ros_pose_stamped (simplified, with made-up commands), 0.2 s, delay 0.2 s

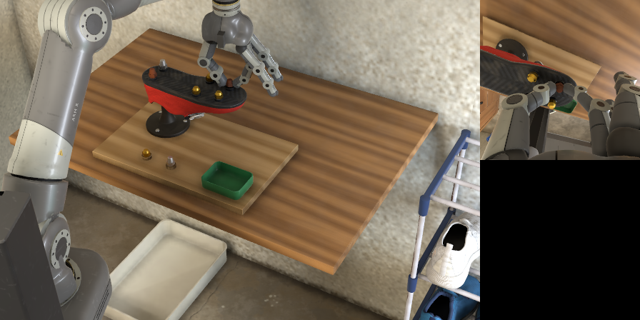R 657 -235 192, 0 0 -100, -3 -100 0, 11, tips 0 -19 175, 30 105 172, 0 15 178, -30 105 172. Camera -823 -575 1211, 75 17 -64, 19 -98 -3
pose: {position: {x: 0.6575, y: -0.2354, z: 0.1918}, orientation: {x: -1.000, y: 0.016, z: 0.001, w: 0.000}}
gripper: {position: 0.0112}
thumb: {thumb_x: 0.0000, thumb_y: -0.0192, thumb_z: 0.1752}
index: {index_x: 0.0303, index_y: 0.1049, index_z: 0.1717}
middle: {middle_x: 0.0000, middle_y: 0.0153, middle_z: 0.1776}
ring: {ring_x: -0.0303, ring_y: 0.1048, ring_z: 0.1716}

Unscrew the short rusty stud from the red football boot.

pose: {position: {x: 0.6589, y: -0.2356, z: 0.1928}, orientation: {x: -0.940, y: -0.342, z: 0.002, w: 0.000}}
gripper: {position: 0.0000}
thumb: {thumb_x: 0.0000, thumb_y: -0.0195, thumb_z: 0.1743}
index: {index_x: 0.0303, index_y: 0.1046, index_z: 0.1722}
middle: {middle_x: 0.0000, middle_y: 0.0162, middle_z: 0.1777}
ring: {ring_x: -0.0303, ring_y: 0.1050, ring_z: 0.1714}
